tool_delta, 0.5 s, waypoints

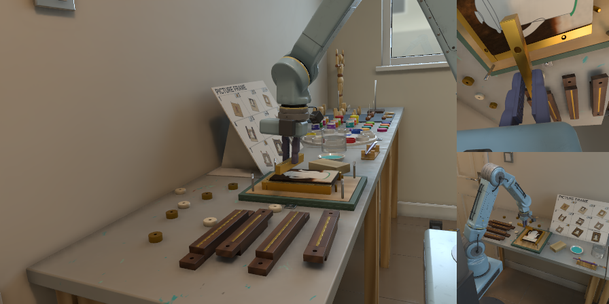R 133 203 856, -6 100 3, 83 6 -56, 10. Base. Camera 304, -1 20 98, 100 7 0

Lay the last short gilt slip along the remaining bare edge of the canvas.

R587564503493500487490 B500500500
